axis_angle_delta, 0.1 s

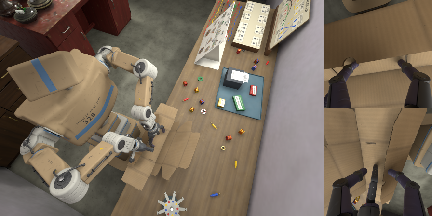R 421 -53 867, 23 26 -94, -97 1 -23, 49, tips 0 -34 146, 0 32 146. L 452 31 818, 22 -4 -97, 18 98 0, 95, tips 0 56 146, 0 -55 147. Base. Camera 605 -187 1785, -20 39 -90, 91 41 -3

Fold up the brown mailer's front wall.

right position: -0.7 0.0 0.2; rotation: 0.17 -0.95 -0.28 0.3; gripper: 9.0; thumb: 0.0 -2.5 0.0; index: 0.0 2.7 0.0
left position: 0.0 0.1 -0.9; rotation: 0.53 0.30 -0.79 0.3; gripper: 9.4; thumb: 0.0 0.0 0.0; index: 0.0 0.1 0.1
base: 0.0 0.0 0.0
